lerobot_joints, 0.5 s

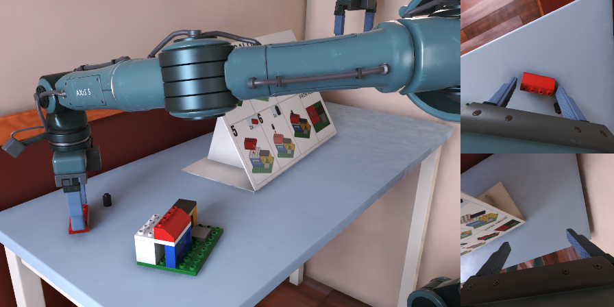R joints 100 38 -82 76 -85 106 -141, 539 -238 246, -1 1 -100, 0 -100 -1, 110. L joints 82 59 -96 52 94 -77 58, 513 542 27, 0 0 -100, 91 -42 0, 77. Torso joints 292. Base. Camera -191 785 414, 71 -59 -37, -64 -77 0
{"right_j1.pos": 99.7, "right_j2.pos": 38.0, "right_j3.pos": -81.9, "right_j4.pos": 75.6, "right_j5.pos": -85.3, "right_j6.pos": 105.5, "right_j7.pos": -141.2, "right_grip.pos": 100, "left_j1.pos": 81.7, "left_j2.pos": 59.3, "left_j3.pos": -95.6, "left_j4.pos": 52.5, "left_j5.pos": 94.4, "left_j6.pos": -77.1, "left_j7.pos": 57.9, "left_grip.pos": 70, "t1.pos": 291.6, "forward.pos": 0.0, "left.pos": 0.0, "turn_left.pos": 0.0}

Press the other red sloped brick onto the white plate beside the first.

{"right_j1.pos": 99.7, "right_j2.pos": 38.0, "right_j3.pos": -81.9, "right_j4.pos": 75.6, "right_j5.pos": -85.3, "right_j6.pos": 105.5, "right_j7.pos": -141.2, "right_grip.pos": 100, "left_j1.pos": 80.5, "left_j2.pos": 58.8, "left_j3.pos": -95.4, "left_j4.pos": 51.7, "left_j5.pos": 94.5, "left_j6.pos": -76.0, "left_j7.pos": 57.5, "left_grip.pos": 34, "t1.pos": 291.6, "forward.pos": -0.1, "left.pos": 0.2, "turn_left.pos": 0.0}
